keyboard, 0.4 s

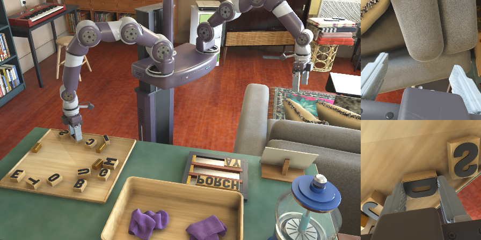R -464 858 1190, 0 100 0, -66 0 75, 49. L 583 637 1327, 12 99 -10, -64 0 -77, 94. Base. Camera 895, 2 54 84, 100 -3 0

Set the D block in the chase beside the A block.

R> d4 r26 s5 e1 x9
